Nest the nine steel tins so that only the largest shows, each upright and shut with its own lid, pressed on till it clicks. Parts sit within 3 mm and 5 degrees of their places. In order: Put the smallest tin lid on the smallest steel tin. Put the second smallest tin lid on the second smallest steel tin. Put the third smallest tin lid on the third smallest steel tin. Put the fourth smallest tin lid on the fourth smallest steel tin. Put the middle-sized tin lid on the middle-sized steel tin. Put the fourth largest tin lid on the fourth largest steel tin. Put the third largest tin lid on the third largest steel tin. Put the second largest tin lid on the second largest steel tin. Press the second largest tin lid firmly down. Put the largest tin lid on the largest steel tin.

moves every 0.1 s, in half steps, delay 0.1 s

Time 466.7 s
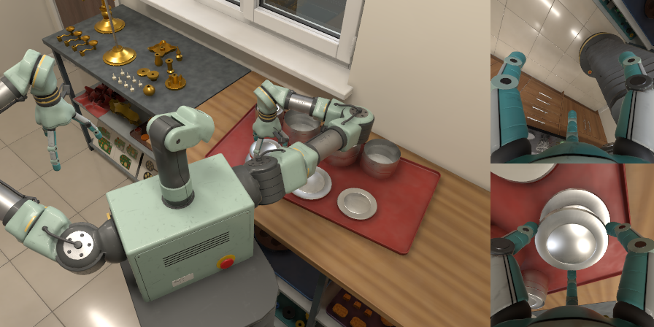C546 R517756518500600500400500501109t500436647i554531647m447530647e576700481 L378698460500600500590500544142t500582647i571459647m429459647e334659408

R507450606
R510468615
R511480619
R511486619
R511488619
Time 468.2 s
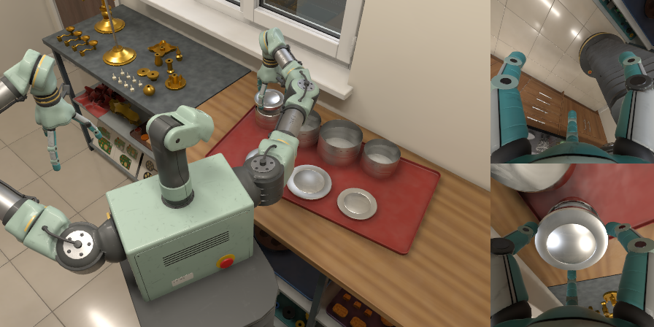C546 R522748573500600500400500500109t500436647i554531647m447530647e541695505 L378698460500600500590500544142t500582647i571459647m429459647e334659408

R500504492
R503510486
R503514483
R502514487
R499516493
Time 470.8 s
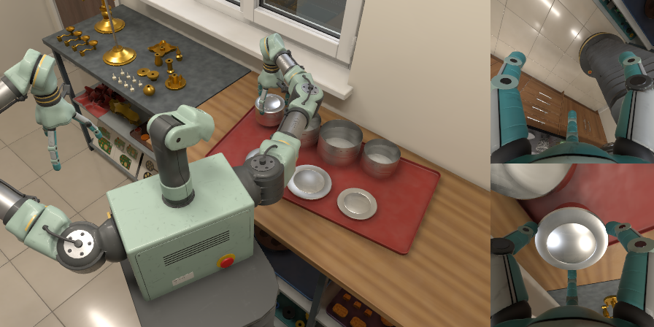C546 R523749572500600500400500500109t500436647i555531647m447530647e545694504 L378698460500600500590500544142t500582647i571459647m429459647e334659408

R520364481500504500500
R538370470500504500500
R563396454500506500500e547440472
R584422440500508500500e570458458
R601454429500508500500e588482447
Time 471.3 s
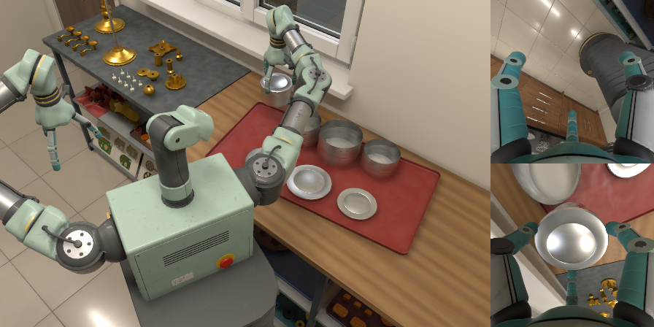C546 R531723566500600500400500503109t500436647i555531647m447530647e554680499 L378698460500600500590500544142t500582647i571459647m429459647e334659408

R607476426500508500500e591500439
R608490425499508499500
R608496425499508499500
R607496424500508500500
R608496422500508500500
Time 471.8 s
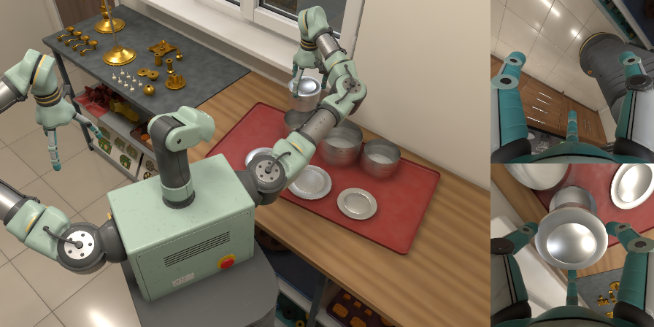C546 R556719550500600500400500510109t500436647i555531647m447530647e575682483 L378698460500600500590500543142t500582647i571459647m429459647e334659408

R609496424500508500500
R609496424499508499500
R609496424499508499500
R602496428500508500500
R576496444499506501500
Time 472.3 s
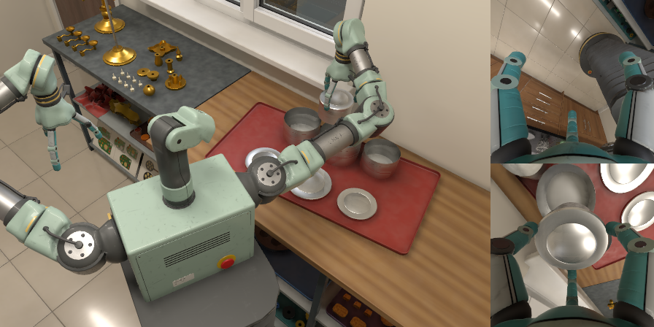C546 R581720533500600500401500516109t500436647i555531647m447530647e588688466 L378698460500600500590500544142t500582647i571459647m429459647e334659408

R548494463499504499500
R529492478499502499500
R522492482
R522494482499502499500
R523494481
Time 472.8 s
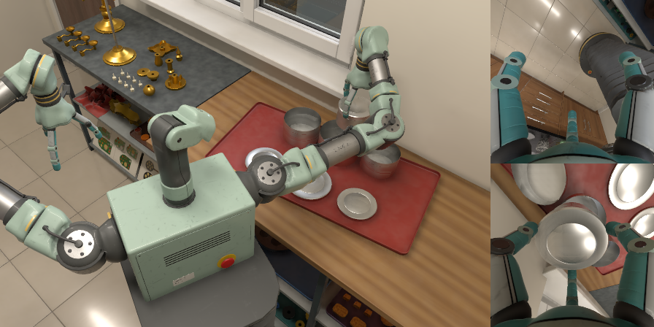C546 R591721527500600500402500519109t500436647i555531647m447530647e590690462 L378698460500600500590500544142t500582647i571459647m429459647e334659408

R525492479500502500500
R523492481500502500500
R527494477501504499500
R552500462501506499500
R581508443500506500500i464479495m535480494e523494448 Le503500503
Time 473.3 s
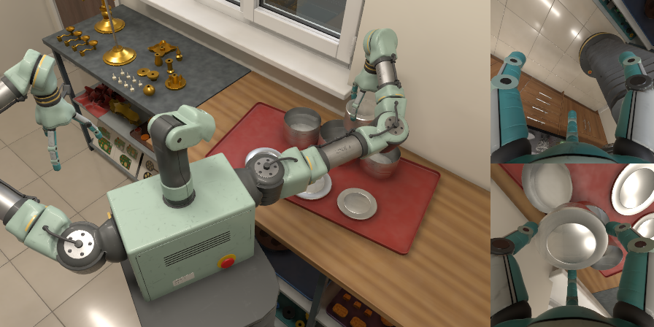C546 R598721522500600500402500521109t500436647i555531647m447530647e593690457 L378698460500600500590500544142t500582647i571459647m429459647e334659408

R596524433500508500500e523486440
R592540434e521488441
R563548454501506499500e515496455
R533548474e508502468
R509530489
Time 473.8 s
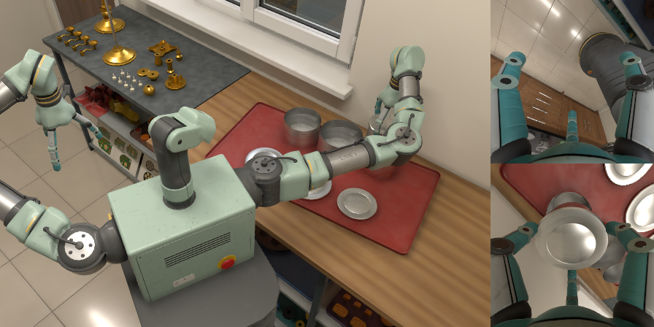C546 R616730510500600500403500526109t500436647i555530647m447530647e597688444 L379698459500600500590500543142t500582647i571459647m429459647e334659408

hold
R499496496
hold
hold
hold
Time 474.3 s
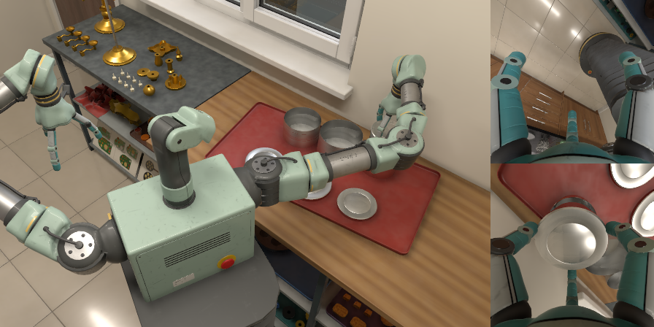C546 R617733510500600500403500526109t500436647i555530647m447530647e598688443 L378698460500600500590500544142t500582647i571459647m429459647e334659408

R496514496
R494538494
R494564494
R499572496
R499562496
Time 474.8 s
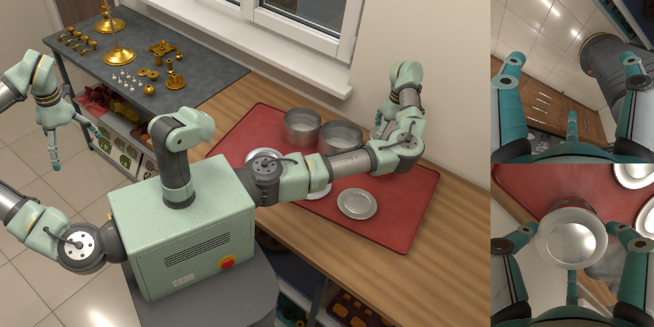C546 R617742509500600500403501526109t500436647i555530647m447530647e598692441 L378698460500600500590500544142t500582647i571459647m429459647e334659408

R499542496
R497526497
R497518497
R497508497
hold
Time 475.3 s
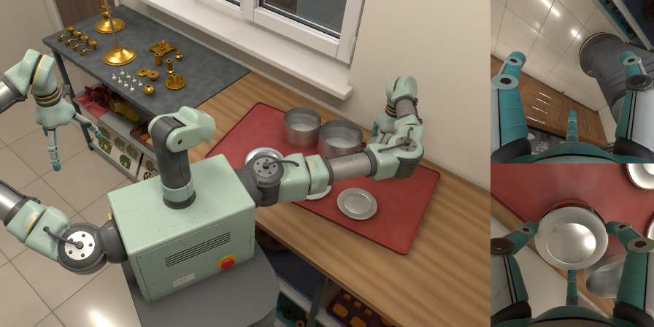C546 R617752509500600500403500526109t500436647i555530647m447530647e598694441 L378698460500600500590500544142t500582647i571459647m429459647e334659408

hold
hold
R500496497t500514501i482489500m518490500
R500498497t500501500i500500501m500500501
Rt500498500i501501500m499501500
Rt500497500i502501500m498501500
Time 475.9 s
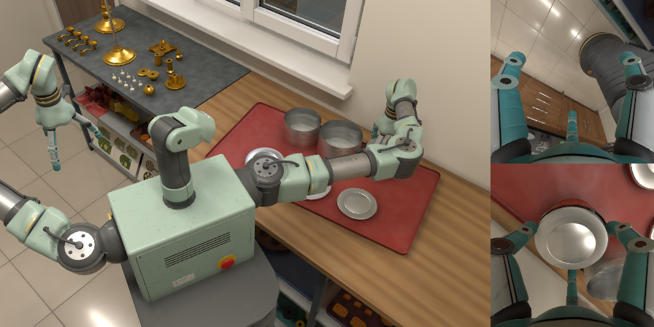C546 R617753509500600500403500526111t500435647i556531647m446531647e598694441 L378698460500600500590500544142t500582647i571459647m429459647e334659408

Rt500495500i503502500m497502500
R499494496t500490500i511507500m489507500
R497480494t500489500i511507500m487508500
R493464487t500492500m490506499
R481458468i503502499m495503499e505498470
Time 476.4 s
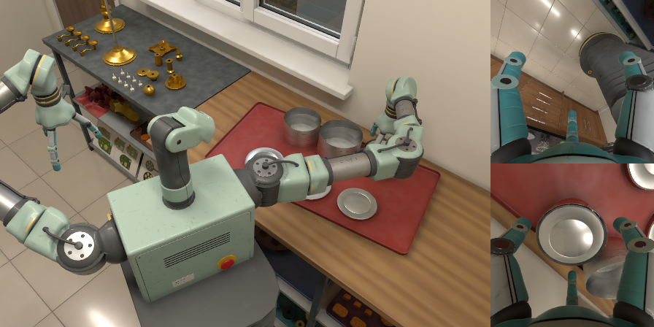C546 R616750509500600500403500526139t500422647i568538647m434538647e598693440 L378698460500600500590500544142t500582647i571459647m429459647e334659408

R467466445
R454488422
R446508408i500501500
R442524401500500503500e505526398
R440530399e500534404
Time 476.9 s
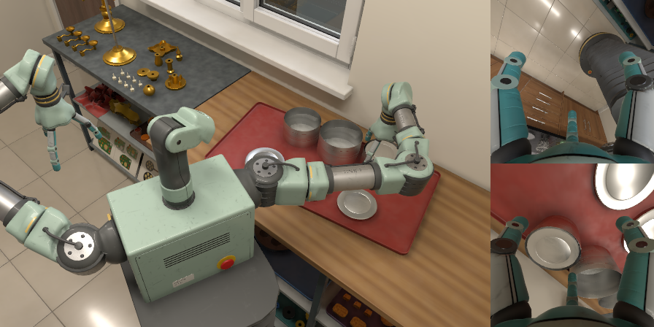C546 R607749492501600500403501526141t500421647i568539647m432539647e601695422 L378698460500600500590500544142t500582647i571459647m429459647e334659408

R440536402
R442538404
R444540407
R447540412
R459538431
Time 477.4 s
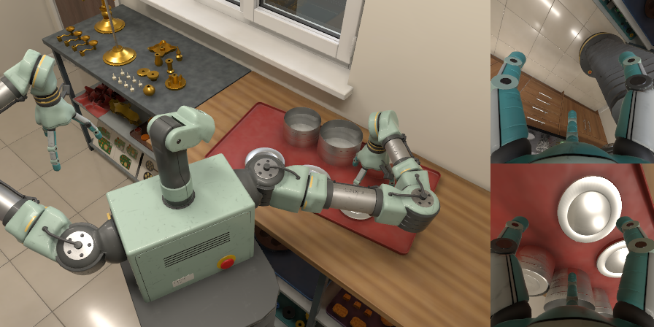C546 R594758471500600500403500526141t500422647i568539647m432539647e598702401 L378698460500600500590500544142t500582647i571459647m429459647e334659408

R472534453
R485522476
hold
hold
hold
